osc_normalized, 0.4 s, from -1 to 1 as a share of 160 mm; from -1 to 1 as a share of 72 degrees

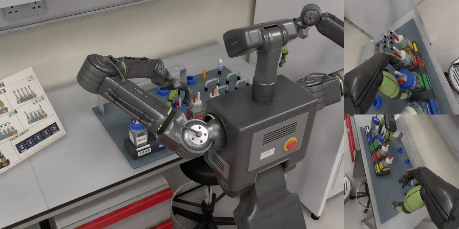R 309 -299 284, 1 0 -100, 69 72 0, 52, tips 15 13 125, 24 80 125, 6 80 126, -10 40 65, -21 39 59. L 396 60 157, -2 1 -100, -23 97 1, 60, tips 15 -9 124, 23 -85 126, 6 -84 125, -10 -40 66, -21 -39 59. Base. Camera -669 663 1038, 70 -38 -60, -48 -87 -2

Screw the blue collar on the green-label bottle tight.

[-0.001, -0.009, -0.002, 0.000, 0.000, 0.000, -0.09, 0.000, 0.000, 0.000, 0.000, 0.000, 0.000, 0.000, 0.000, 0.000, 0.000, 0.000, 0.000, 0.000, 0.000, 0.000, -0.006, -0.002, -0.007, 0.009, -0.002, 0.268, -0.26, 0.000, 0.000, 0.000, 0.000, 0.000, 0.000, 0.000, 0.000, 0.000, 0.000, 0.000, 0.000, 0.000, 0.000, 0.000, 0.000, 0.000, 0.000]
